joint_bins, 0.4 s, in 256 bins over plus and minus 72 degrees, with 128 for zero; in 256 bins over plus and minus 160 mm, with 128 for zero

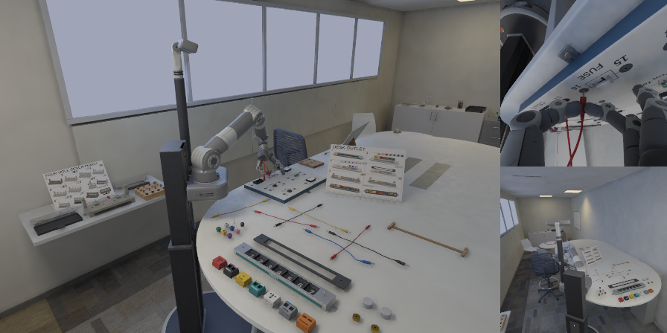R joints -41 60 31 76 -84 113 52, 427 393 56, 11 -65 -75, 98 -4 18, 4, tips 0 -15 159, 30 95 176, 0 12 160, -30 95 176. Torso joints 973. Base. Camera 197 -1453 798, 5 94 -35, 100 -7 -2

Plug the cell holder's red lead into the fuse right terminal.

127 129 127 125 128 129 126 0 128 128 128 128 128 128 128 128 128 128 128 128 128 128 128 128
